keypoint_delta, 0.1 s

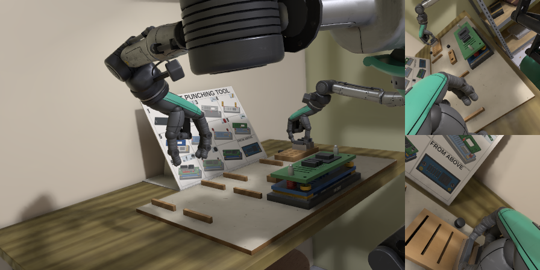R 329 311 1391, -2 100 3, -69 -4 73, 22, tips 15 21 124, 16 73 126, 7 44 67, -10 40 60, -21 40 54. L -42 177 740, 0 100 0, -72 0 -69, 48, tips 15 -15 124, 23 -78 125, 7 -78 126, -10 -40 66, -21 -39 59. Base. Camera 1178, -2 18 98, 100 9 0

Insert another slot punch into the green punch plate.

R500498500490500511510501490t501514497i502485497m500500497r500501497l500500498 L500500500497500497503500503t500500500i500500500m500500500r500500499l500500500 B500500500
